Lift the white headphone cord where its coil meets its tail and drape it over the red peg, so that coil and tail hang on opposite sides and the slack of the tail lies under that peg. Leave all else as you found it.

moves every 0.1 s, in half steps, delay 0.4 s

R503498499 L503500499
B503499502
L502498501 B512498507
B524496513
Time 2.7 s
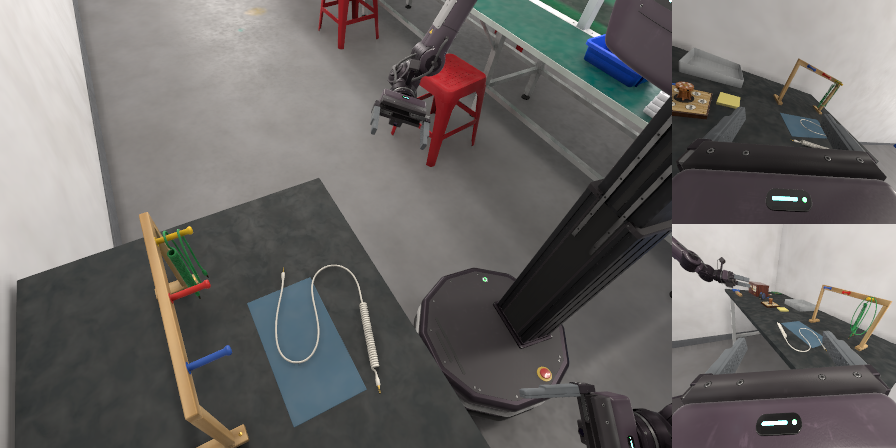C553 R537645423486507401404474511110e588566497 L569647272400507496494463593110e689585295

B535493519
B543492524
B548491527
B551491528
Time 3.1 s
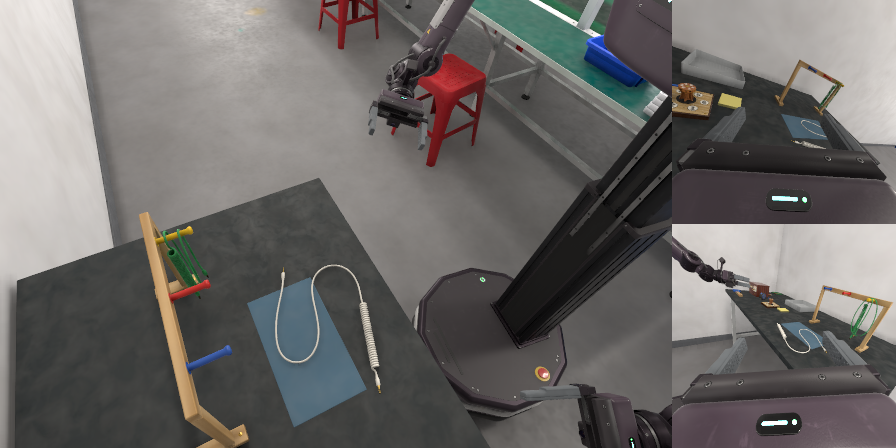C553 R533644420488507401404474510110e580566495 L567647270400507494492464593110e685585295

B550491528
B546492526
B539493522
B530495517
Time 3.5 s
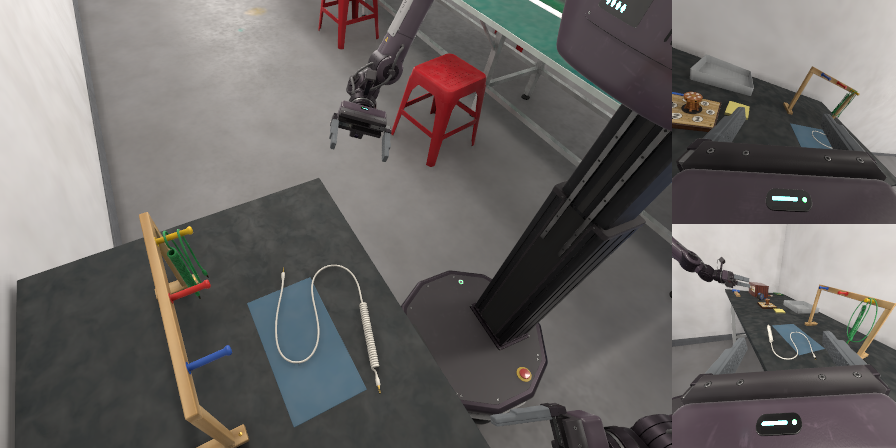C553 R508645408496507400403474502110e551566486 L554647260401507486484463592110e672585296

B519497511
hold
hold
hold
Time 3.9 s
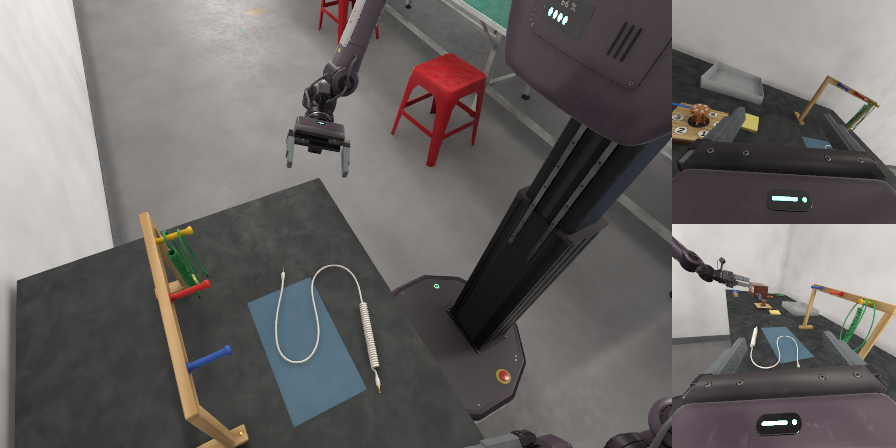C553 R488645395503507400403475495110e527565477 L545647251402507479478463590110e660584295

hold
R495502497
hold
hold
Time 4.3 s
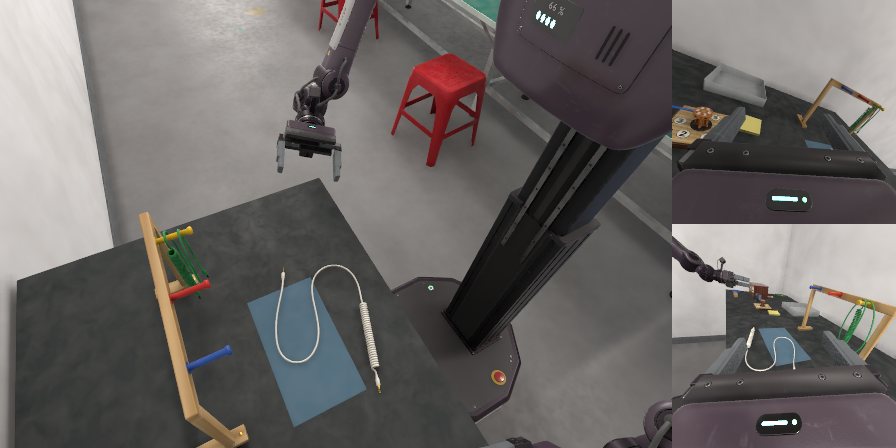C553 R488645394504507400404474494110e524565476 L546647251403507478477464590110e659584295

hold
hold
hold
R511510481507500499460
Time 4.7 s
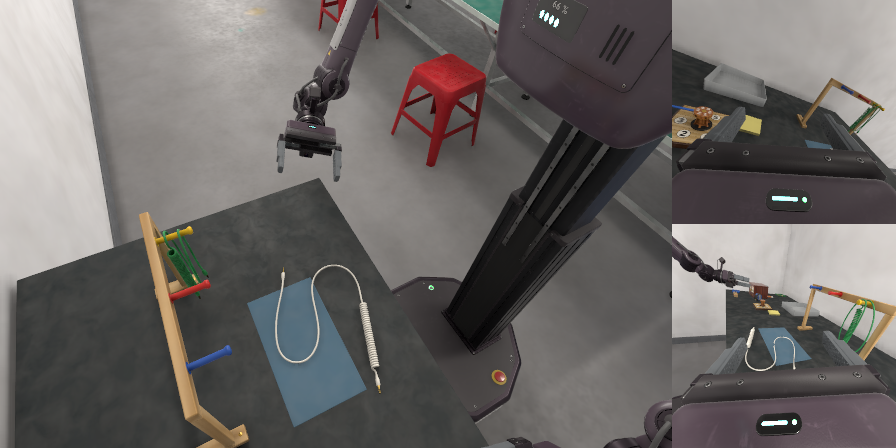C553 R487645394504507400403475494110e524566475 L545647250403507478477463590110e659585295

R522522460515500496460
R534534441523500494460
R541542429530500493500
R549544424532500493460
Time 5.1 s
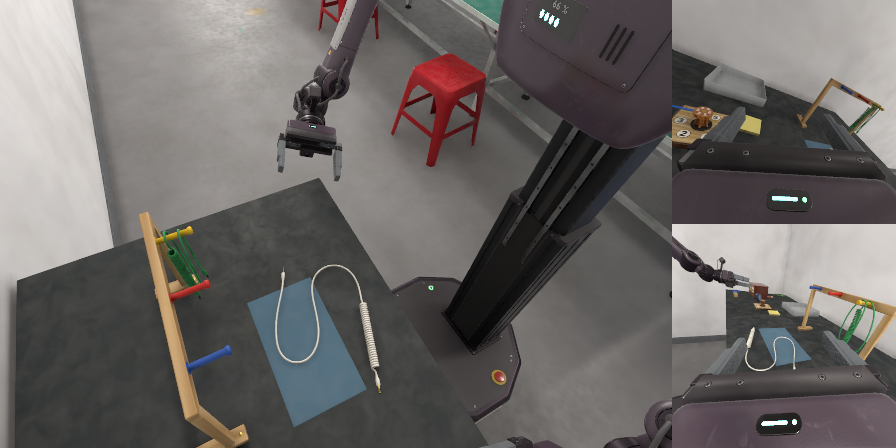C553 R488646393504509400403475494110e524565475 L545647251403507478477463590110e659585295

R549546424532498493469
R548546425532498493500
R546544425532500493500
R546544425533500492500
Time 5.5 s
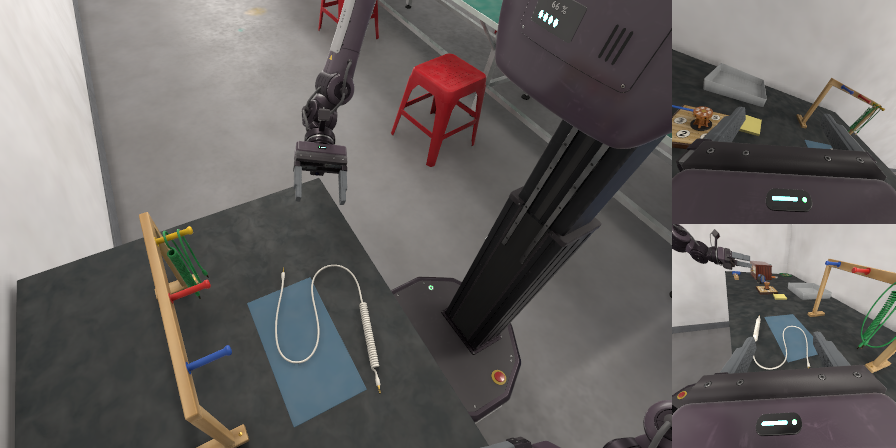C553 R496655377505528404402481490069e520565474 L545647250403507478477463590110e659585295

R547544427533500492500
R544544428532500493500
R543542430530500493500
R537534442525500494500
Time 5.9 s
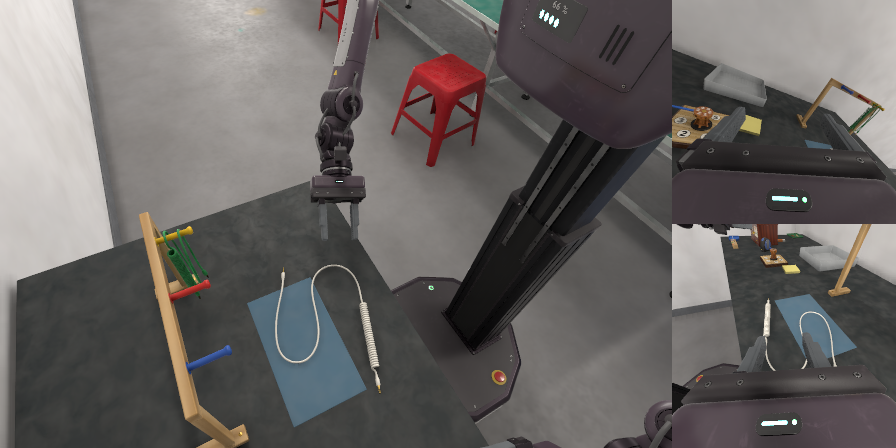C553 R507665360508550414402490486052e518571467 L545647250403507478477463590110e659585295

R527524458520500496500
R515512478512500499500
R504502495
hold
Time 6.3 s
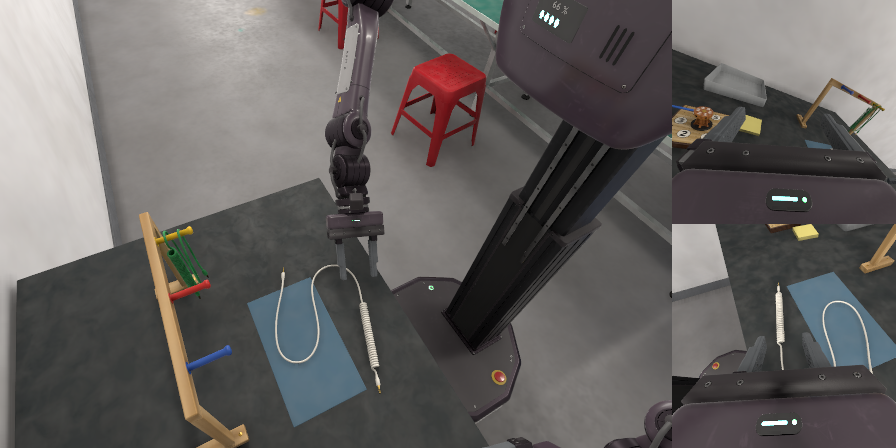C553 R516674345511567427401498484052e516582456 L545647250403507478477463590110e659585295

hold
hold
hold
R504518493
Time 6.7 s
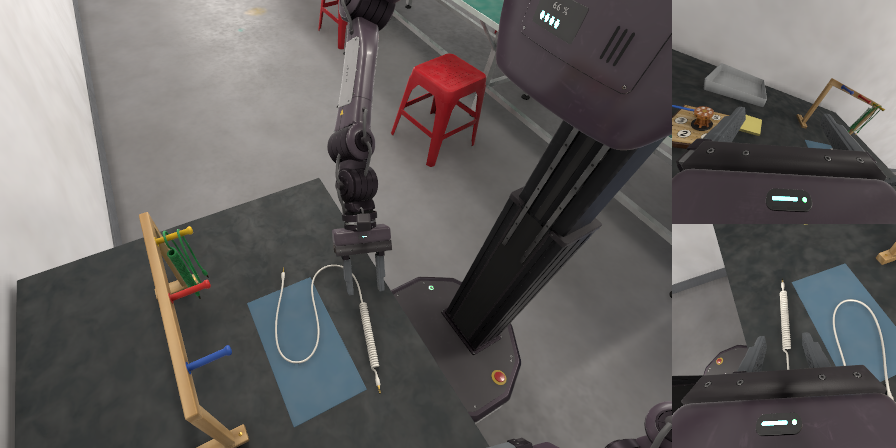C553 R518676342511571430401500484052e516584453 L545647250403507478477463590110e659585295

R503536486500502500500
R503544484498504499500
R502546487
R504544493500502500500
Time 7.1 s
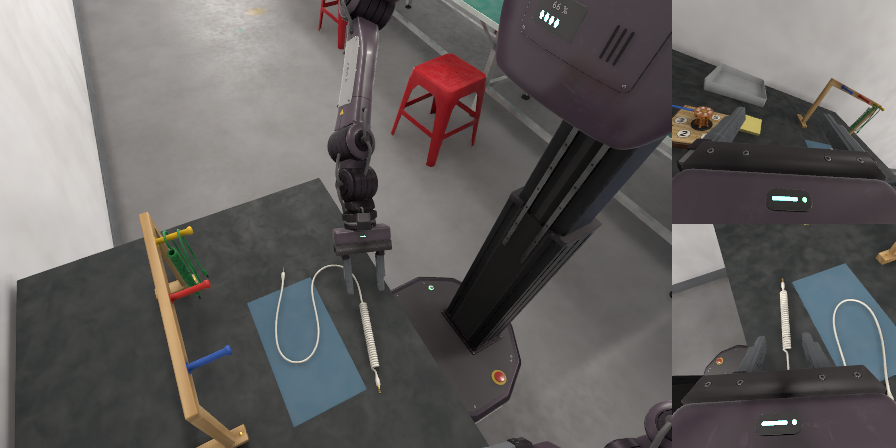C553 R518678342511571430401500484052e516585452 L545647250403507478477463590110e659585295

R501536498
R501520503
hold
hold
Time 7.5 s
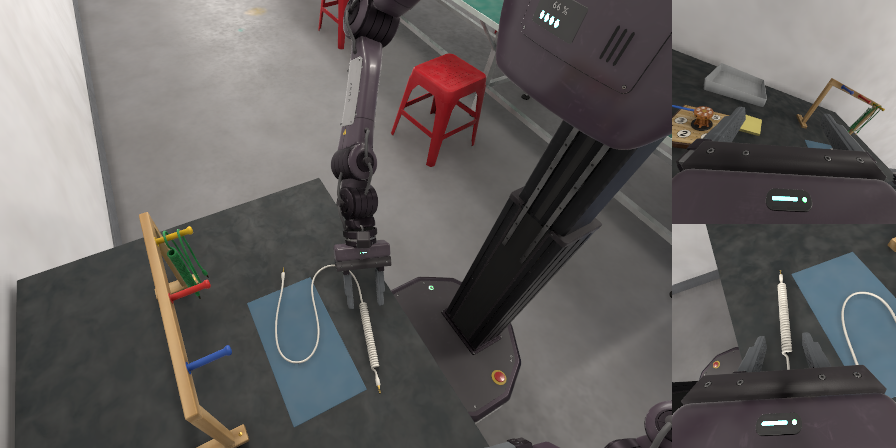C553 R518688339510571430401500486052e518590445 L545647250403507478477463590110e659585295

hold
hold
hold
hold
R501498503
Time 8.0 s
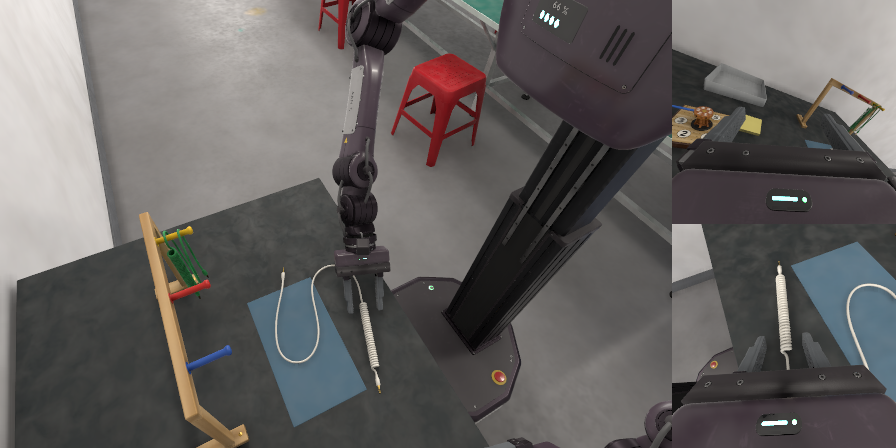C553 R518691339510571430401500486052e519591444 L545647250403507478477463590110e659585295

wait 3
R502498501500500500460
R502498501500500500460
R501500503500500500460
R501500503
hold
R502498501500500500461
hold
hold
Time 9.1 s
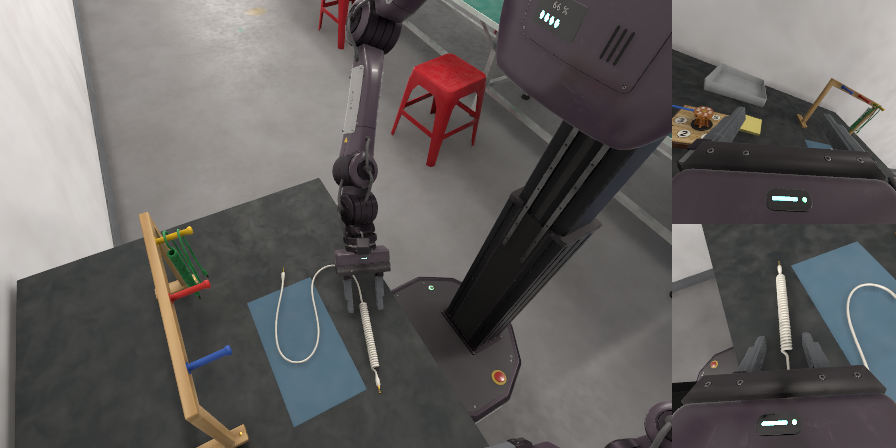C553 R518691339510571430401500486040e519591444 L545647250403507478477463590110e659585295

hold
hold
R499486502
R499460502
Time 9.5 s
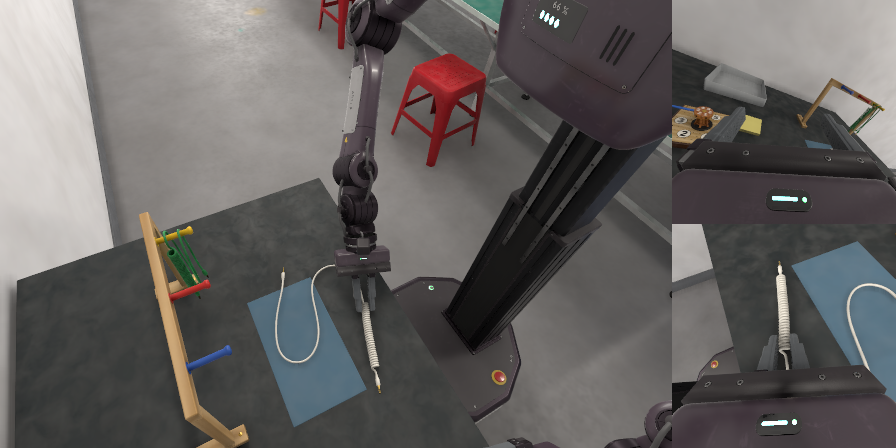C553 R518690339510571430401500486016e519591444 L545647250403507478477463590110e659585295

R499432502
R500408500
R497396496
R489394490
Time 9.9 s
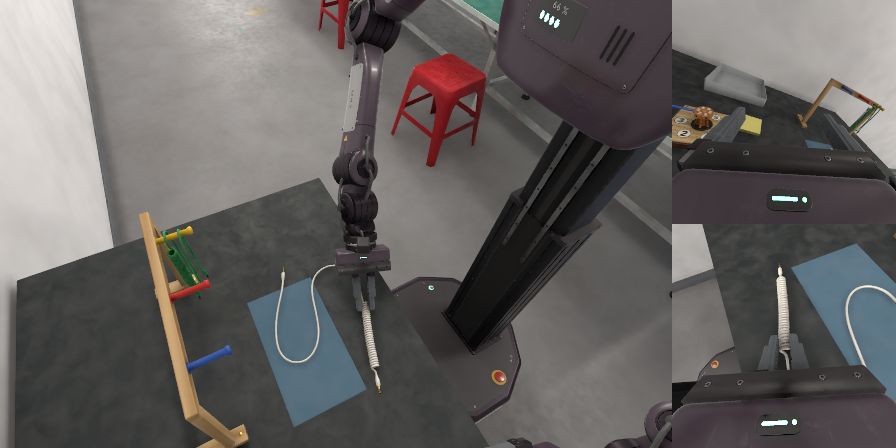C553 R518686339510571430401500486016e518589446 L545647250403507478477463590110e659585295

R483396485498498499500
R477398480496496498500
R473398473495492497500
R472398471493490496500
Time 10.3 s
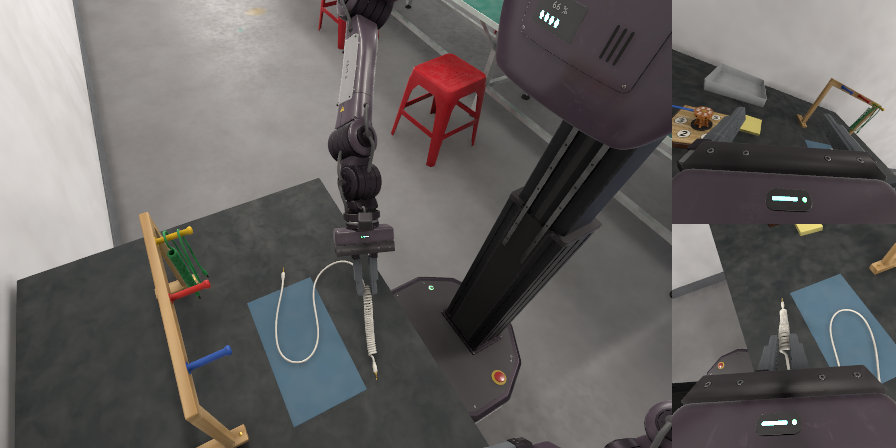C553 R517665338509571430401500487016e513581454 L545647250403507478477463590110e659585295

R470400470492490498500
R468402469492492498500
R468400469495492497500
R468402469495492497500
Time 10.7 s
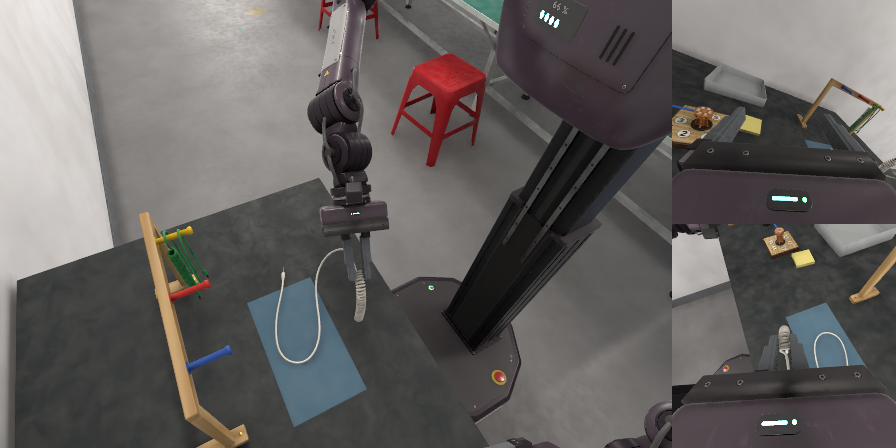C553 R511642332514568428402501482016e507574454 L545647250403507478477463590110e659585295

R468402469494492499500
R468400469494492499500
R468400471495492497500
R468402471495492497500
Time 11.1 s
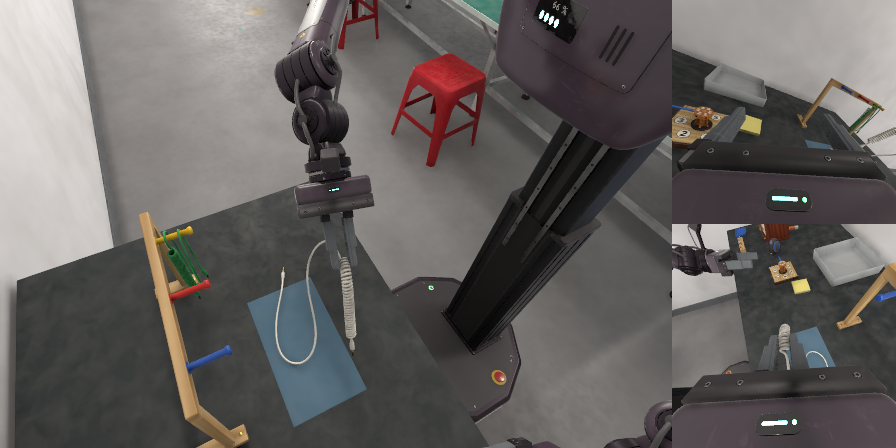C553 R504621325519565426403501476016e501569450 L545647250403507478477463590110e659585295

R468400469494492499500
R468400469494494499500
R468400469495494497500
R468400471494492499500
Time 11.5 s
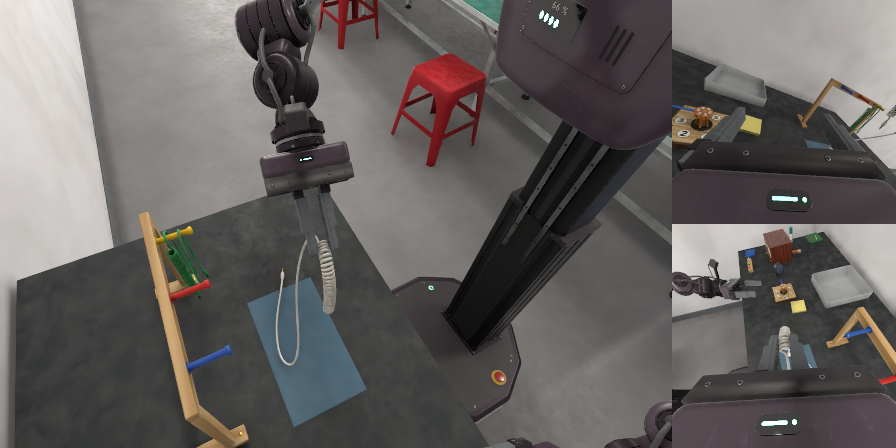C553 R496599318525561425405502470016e494564443 L545647250403507478477463590110e659585295

R468402471494492499500
R468400471494494499500
R469400472494494499500
R469402472495492497500
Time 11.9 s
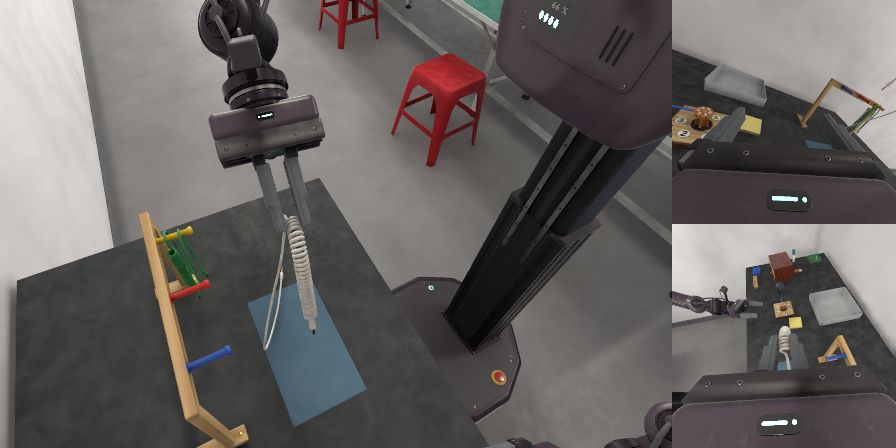C553 R489577310530558424406501465016e487557433 L545647250403507478477463590110e659585295

R469400472495492497500
R469400472492490498500e487418449
R473436491496492500500e494426479
R481500529505496504500e497468512
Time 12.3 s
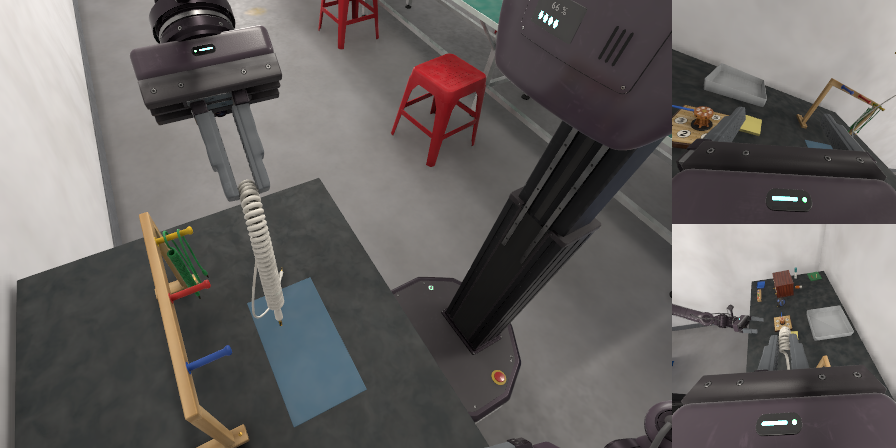C553 R481555303535554423409501459016e483546421 L545647250403507478477463590110e659584295

R493554555510500507500e500506540
R502580563510500507500e502528550
R509592564509500504500
R510594561510500503500
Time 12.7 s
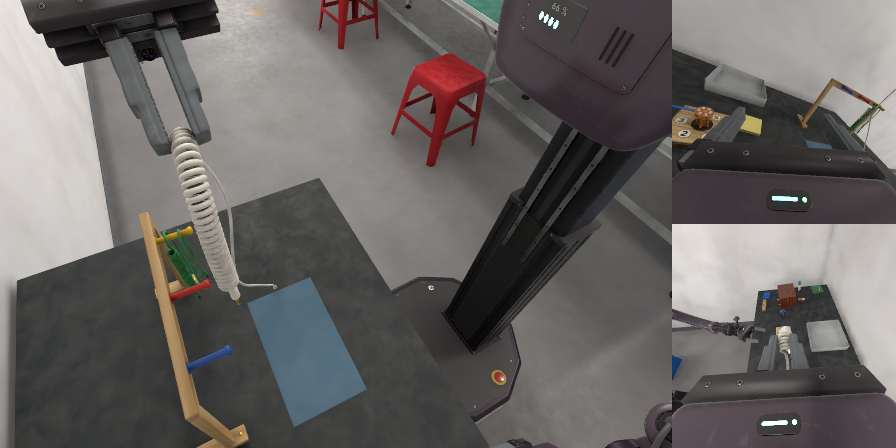C553 R476544301539553425411500454016e481533417 L545648250403507478477463590110e659585295

R509594558511498505500
R510594556513498506500
R505594554513500506500
R494596548511500505500
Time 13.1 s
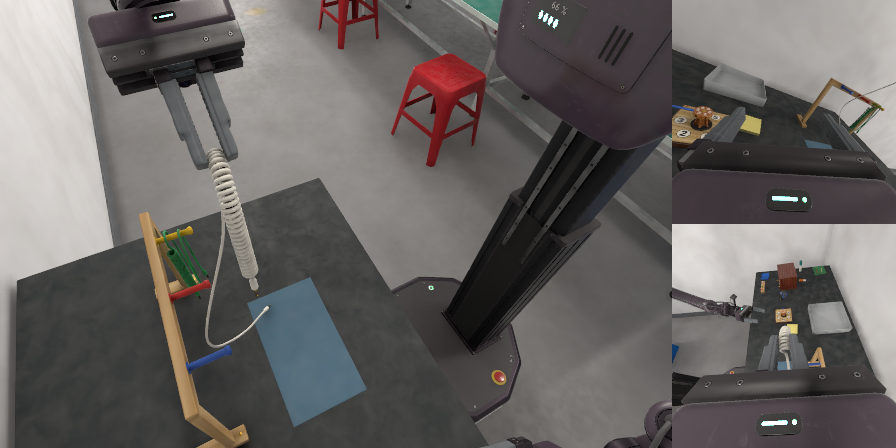C553 R476563315536560429411500455016e483540429 L545647251403507478477463590110e659584295

R477596538507500504500
R459594524
R447590512504500502500
R440588504
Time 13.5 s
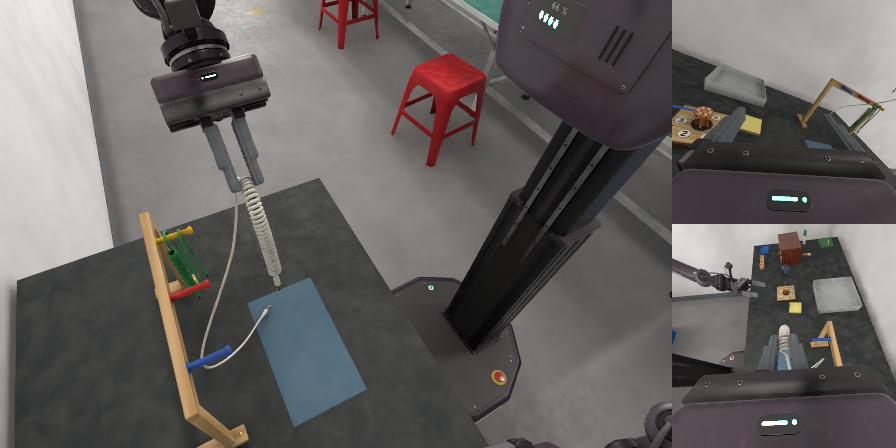C553 R477584326534568435411500454016e486546438 L545647250403507478477463590110e659584295

R443576499
R456558499501502503500
R473536500
R489514504
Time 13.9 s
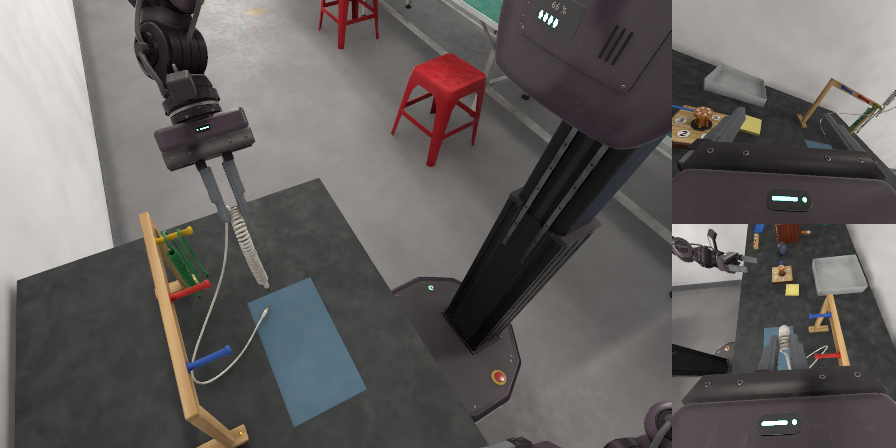C553 R465605329534570437411501454016e486550434 L545647250403507478477463590110e659584295

hold
hold
hold
hold
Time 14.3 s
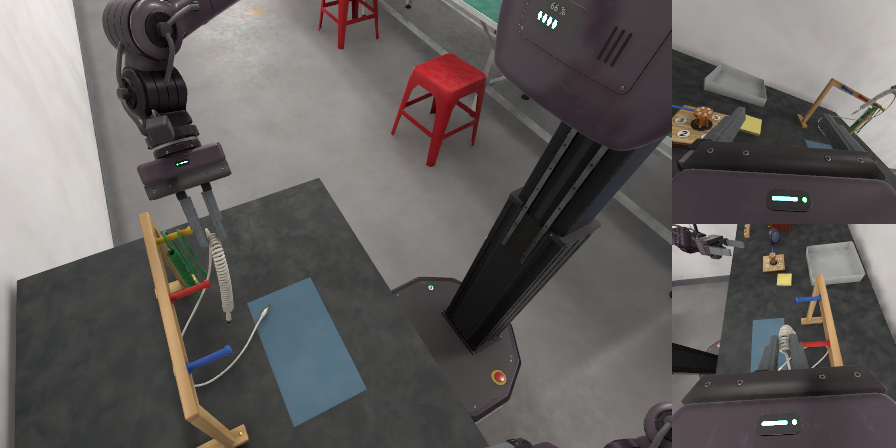C553 R458614328533570437411500454016e485551428 L545647250403507478477463590110e659584295

hold
hold
hold
hold
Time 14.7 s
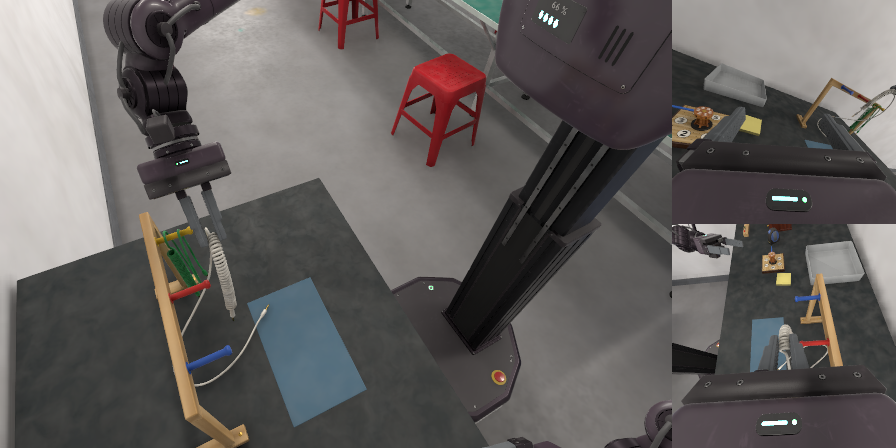C553 R458614329532570437411500454016e485551428 L545647250403507478477463590110e659584295

hold
hold
hold
hold
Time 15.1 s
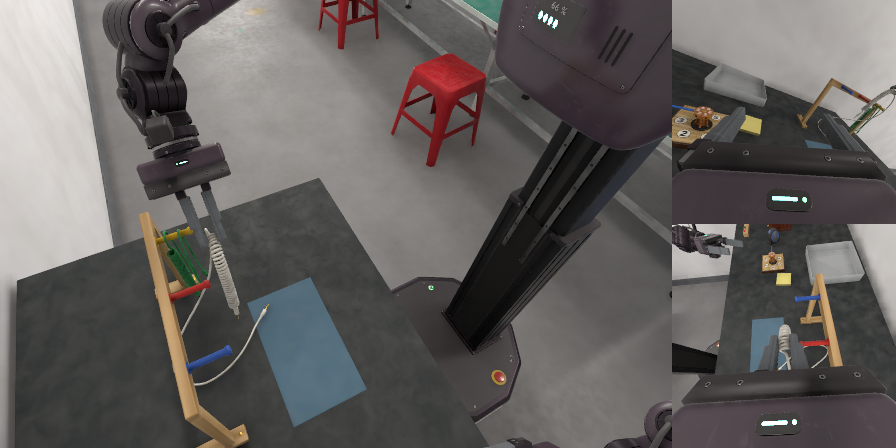C553 R458614328532570437411500454016e485551428 L545647250403507478477463590110e659584295

hold
hold
hold
hold
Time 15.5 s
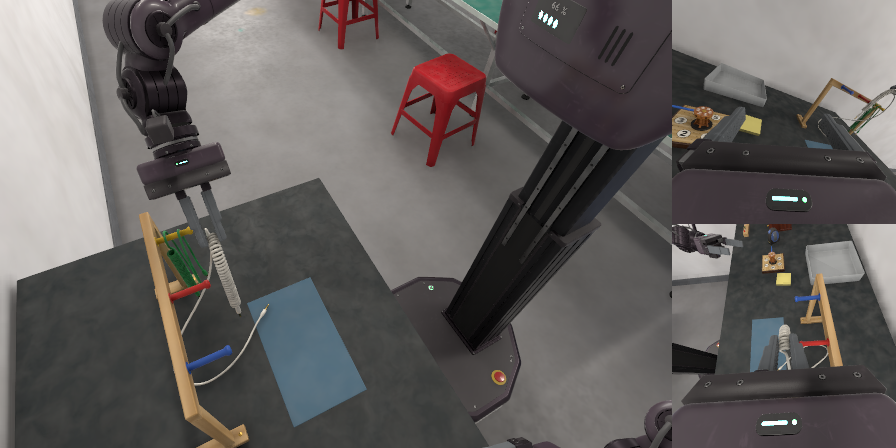C553 R458614329532570437411500454016e485551428 L545647250403507478477463590110e659584295

hold
hold
hold
R491510496
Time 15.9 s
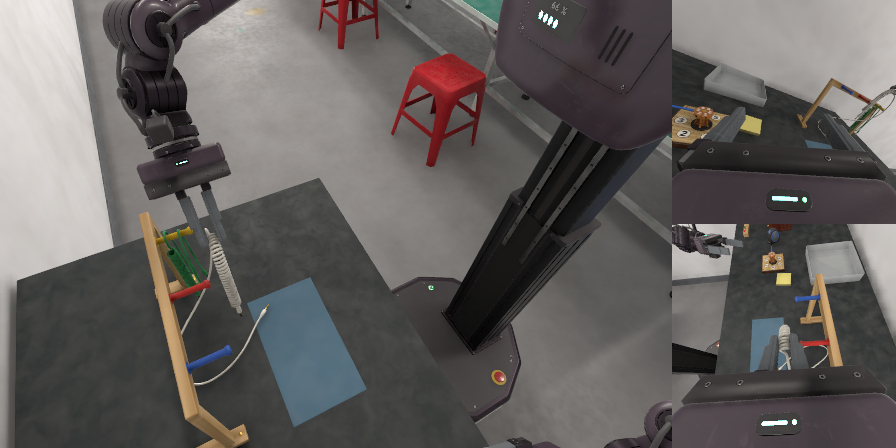C553 R458614328532570437411500454016e485551428 L545647250403507478477463590110e659584295

R479522492502500501500
R467528486
R460528482
R460526482500500500500
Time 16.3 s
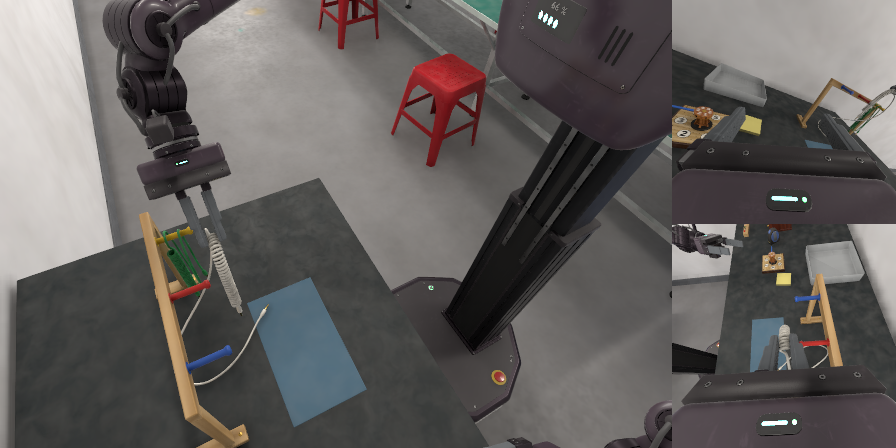C553 R457615328532570437411500454016e485551427 L545647250403507478477463590110e659584295

R464524487e501486420
R474522494e503488439
R484522501e503494462
R494526508e504502478
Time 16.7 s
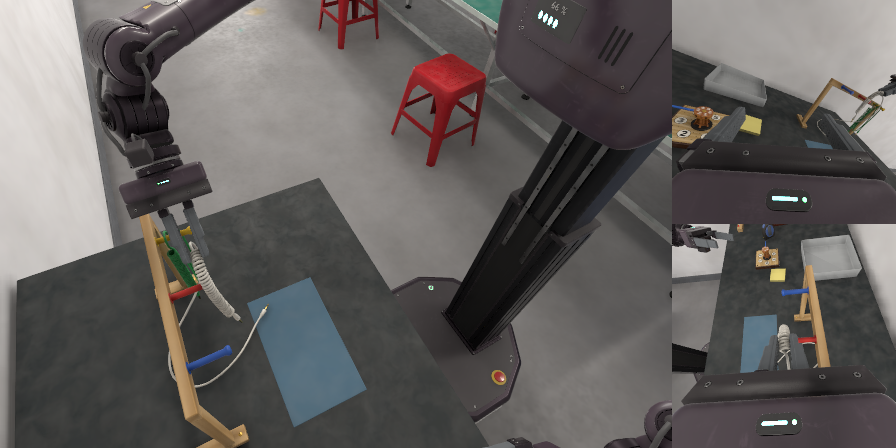C553 R449622324533571437411501454016e484550412 L545647250403507478477463590110e659584295

R497524510e505506485
R501516507e503506490
hold
hold
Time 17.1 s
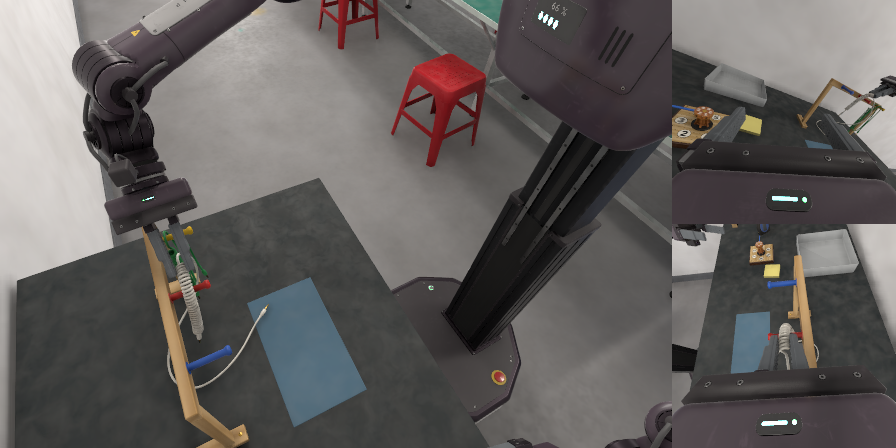C553 R444627323533571438411501454015e484549404 L545647250403507478477463590110e659584295

hold
hold
hold
R505500504
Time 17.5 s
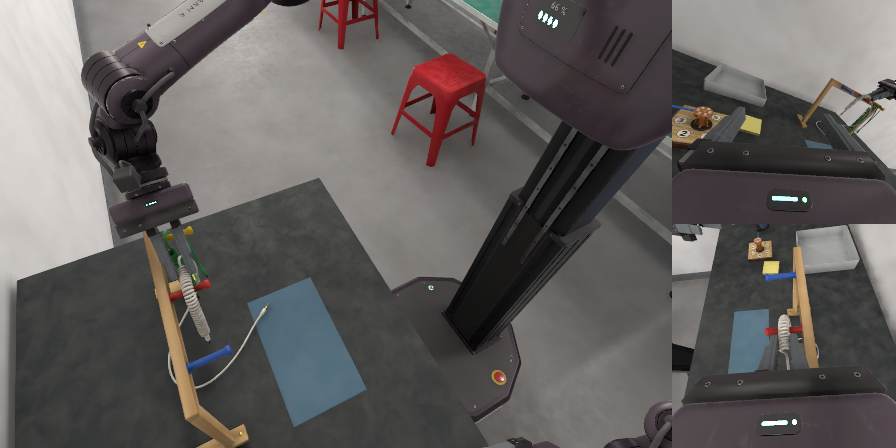C553 R444630324533571437411501454015e485549404 L545647250403507478477463590110e659584295

R506500505
hold
hold
hold
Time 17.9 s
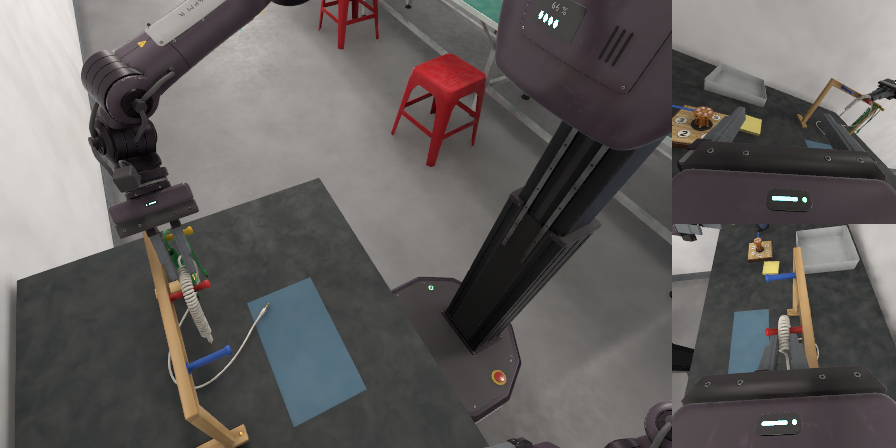C553 R444630324533571437411500454015e485549404 L545647250403507478477463590110e659584295

hold
hold
hold
R504498502500500500515
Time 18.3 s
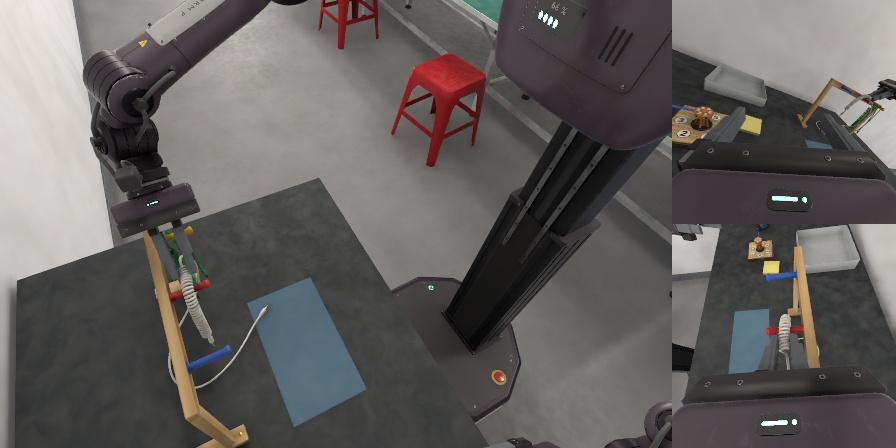C553 R444630324533571437411500454015e484549405 L545647250403507478477463590110e659584295

hold
hold
hold
hold
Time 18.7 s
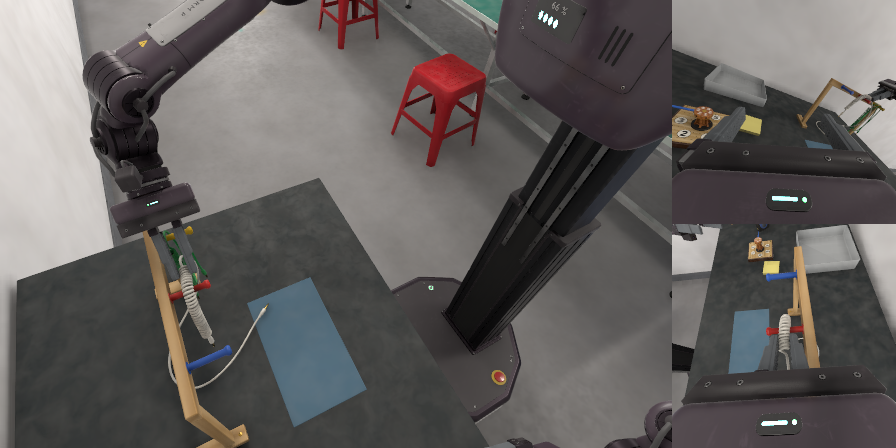C553 R444630324533571437411501454015e485549405 L545647250403507478477463590110e659584295

hold
R500486509
R496466518
R494450526
